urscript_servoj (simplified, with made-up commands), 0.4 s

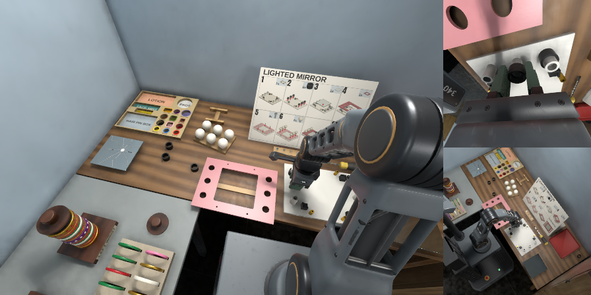R joints 2 18 132 0 31 -87, 390 -11 833, -1 0 -100, 100 -8 -1, 30. Torso joints 442. Base. Head 11 52. Camera 13 181 1463, 60 12 -79, 19 -98 0
servoj([0.0345, 0.3108, 2.3022, 0.0051, 0.5357, -1.5248])
rq_move(174)
set_torso([0.442])
set_base([0.000, 0.000, 0.0000])
set_head([0.1959, 0.9146])

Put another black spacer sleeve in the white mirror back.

servoj([0.0342, 0.3168, 2.3024, 0.0052, 0.5292, -1.5245])
rq_move(189)
set_base([0.000, 0.000, -0.0005])
